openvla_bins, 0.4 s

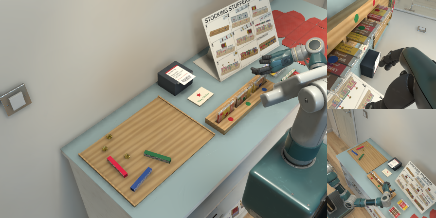R 408 -185 1550, -61 -10 78, -69 56 -47, 75, tips 15 1 125, 23 91 126, 7 92 125, -10 40 66, -21 39 60. Base. Camera 1149, -2 -69 -73

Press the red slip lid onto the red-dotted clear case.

59 167 97 94 158 101 105 128 139 128 128 117 128 128 116 128 128 128 128 128 128 128 128 128 128
